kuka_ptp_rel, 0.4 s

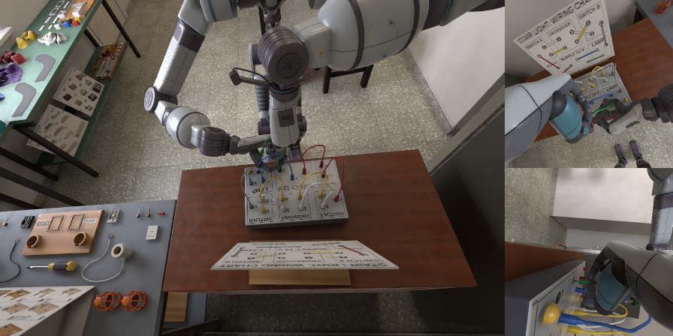R joints 51 44 -37 116 102 -50 -117, 627 -25 88, 63 61 -48, -64 76 12, 0, tips 23 42 133, 29 67 135, 9 56 79. L joints 130 29 -96 107 95 -87 86, 620 -28 261, -49 -9 -87, -86 -15 50, 0, tips 23 -49 134, 28 -64 136, 9 -56 78. Torso joints 462. Base. Camera 1030 -27 799, -49 -12 -86, 3 99 -16

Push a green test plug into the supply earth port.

R: PTP_REL {A1 0.64, A2 0.62, A3 -0.49, A4 0.58, A5 0.28, A6 0.46, A7 0.68}
R: GRIP(0.6)
L: PTP_REL {A1 -0.10, A2 0.03, A3 -0.06, A4 0.13, A5 -0.07, A6 0.08, A7 0.11}
SET_torso({t1 1.1})
